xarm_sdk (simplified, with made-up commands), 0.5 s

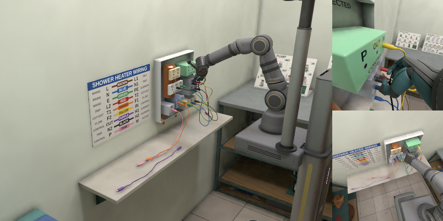R 560 -42 285, 58 -4 -81, -7 -100 1, 7, tips 14 26 91, 15 54 91, 5 36 62. Base. Camera -478 1497 835, 59 -72 -37, -77 -63 1
arm.set_servo_cartesian([559.9, -42.3, 284.8, 179.6, -35.8, -3.5])
arm.set_gripper_position(73)
arm.move_thumb(14.3, 25.6, 90.6)
arm.move_index(14.6, 54.1, 91.5)
arm.move_middle(5.4, 36.2, 62.0)
base.move(0.0, 0.0, 0.0)

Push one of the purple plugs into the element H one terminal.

arm.set_servo_cartesian([526.0, 5.2, 333.4, 174.5, -24.7, 11.2])
arm.move_thumb(14.8, 25.2, 90.3)
arm.move_index(14.3, 54.3, 91.6)
arm.move_middle(5.4, 36.3, 62.2)
base.move(0.0, -0.1, 0.0)
